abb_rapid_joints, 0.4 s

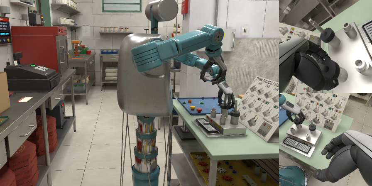R joints 96 107 -73 134 -63 77 -145, 258 -323 334, -35 43 -83, 94 13 -33, 40, tips 15 19 125, 21 74 125, 4 74 125. L joints 75 26 -91 98 60 -50 18, 458 -4 118, 1 3 -100, -50 87 2, 43, tips 15 -16 124, 24 -74 126, 6 -75 125. Torso joints 403. Base. Camera -53 -1414 529, 1 97 -23, 100 -1 0
T_ROB_R: MoveAbsJ [96.3,107.2,-73.0,134.1,-62.7,77.2,-145.3], vmax, fine, tool0;
T_ROB_R: g_MoveTo 40.2;
T_ROB_R: Set_thumb [15.2,19.0,124.6];
T_ROB_R: Set_index [21.1,74.4,125.1];
T_ROB_R: Set_middle [4.2,74.0,124.9];
T_ROB_L: MoveAbsJ [75.3,25.6,-90.6,98.3,60.3,-50.1,18.1], vmax, fine, tool0;
T_ROB_L: g_MoveTo 43.2;
T_ROB_L: Set_thumb [15.2,-16.2,124.1];
T_ROB_L: Set_index [24.1,-73.5,125.8];
T_ROB_L: Set_middle [6.2,-75.2,124.9];
Set_torso [402.7];
Set_base [0.0,0.0,0.0];

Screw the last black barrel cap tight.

T_ROB_R: MoveAbsJ [96.2,107.1,-73.1,134.0,-62.8,77.2,-145.3], vmax, fine, tool0;
T_ROB_R: Set_thumb [15.3,19.1,124.6];
T_ROB_R: Set_index [21.1,73.9,125.2];
T_ROB_R: Set_middle [4.1,73.6,124.2];
T_ROB_L: MoveAbsJ [76.0,19.6,-87.4,78.0,100.2,-57.5,-48.3], vmax, fine, tool0;
T_ROB_L: g_MoveTo 28.3;
T_ROB_L: Set_thumb [13.8,-27.3,123.1];
T_ROB_L: Set_index [23.2,-66.3,124.7];
T_ROB_L: Set_middle [6.3,-70.3,124.0];
